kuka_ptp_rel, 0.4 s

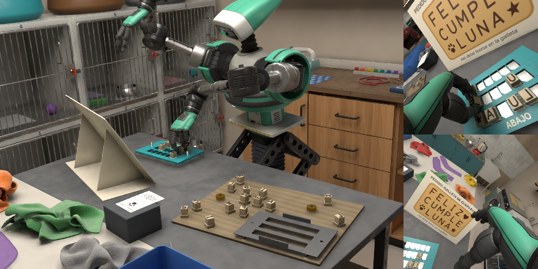R joints 127 38 -68 94 -96 107 -127, 478 -131 425, 0 0 -100, 100 0 0, 96, tips 15 -12 123, 21 106 124, 4 106 125, -13 107 122, -28 104 102. L joints 108 22 -107 124 57 -93 121, 407 5 48, 2 1 -100, -96 -27 -2, 15, tips 15 -32 124, 24 -61 125, 7 -62 125, -10 -43 56, -22 -41 51. Torso joints 224. Base. Camera 1272 1498 667, -52 -80 -32, -83 56 -6

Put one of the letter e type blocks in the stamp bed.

R: PTP_REL {A1 0.08, A2 -0.01, A3 0.05, A4 0.15, A5 0.06, A6 0.09, A7 0.15}
L: PTP_REL {A1 0.28, A2 0.13, A3 0.33, A4 0.34, A5 0.39, A6 -0.20, A7 -0.50}
L: GRIP(17.0)
L: SET_thumb({thumb_x -3.7, thumb_y 17.6, thumb_z 5.1})
L: SET_index({index_x 1.3, index_y -10.5, index_z 2.9})
L: SET_middle({middle_x 0.3, middle_y -10.0, middle_z 3.4})
